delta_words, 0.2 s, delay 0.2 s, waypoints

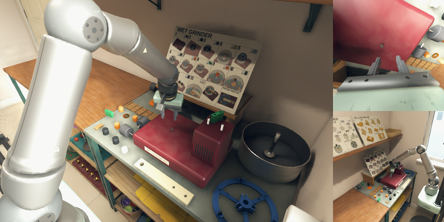R 10 518 650, 3 98 19, -97 -2 25, 44. Base. Camera 1494, 0 60 80, 100 0 0

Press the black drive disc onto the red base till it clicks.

R right 40 down 11 away 98 tipnear 2 cw 20
